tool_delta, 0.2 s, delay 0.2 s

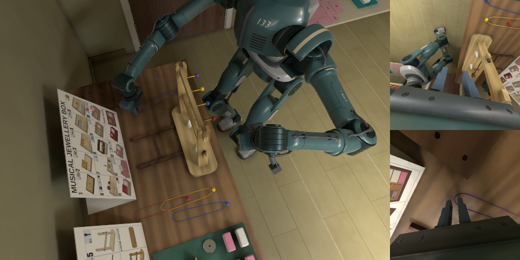R -287 1075 629, 1 100 0, 40 0 92, 14. L 158 784 349, -9 91 41, -98 0 -20, 35. Base. Camera 1097, -1 90 44, 100 2 0

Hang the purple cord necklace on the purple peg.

R500500512500500501500 B500500500
